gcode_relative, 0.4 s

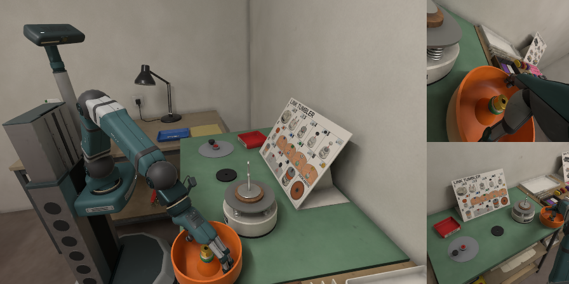R 488 -454 47, 0 -1 -100, 67 -74 1, 96, tips 16 -23 115, 21 130 108, 4 126 112. Camera 519 -873 575, 3 90 -44, 99 -7 -8

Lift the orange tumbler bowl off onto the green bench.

G91 G1 X-0.1 Y-0.3 Z1.1
M100 (thumb) -9.2 34.6 39.3
M100 (index) -4.6 -22.5 16.7
M100 (middle) 7.9 -38.7 33.4
